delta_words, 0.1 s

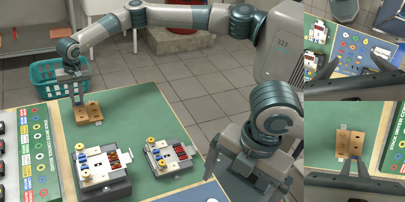R -273 802 889, 0 100 0, -93 0 -36, 23. L 213 551 328, 0 100 0, 74 0 -67, 128. Base. Camera 845, 4 66 75, 100 -5 0

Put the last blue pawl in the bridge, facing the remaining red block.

R up 3 tipaway 0 close 23 L right 0 tipaway 0 B500500500
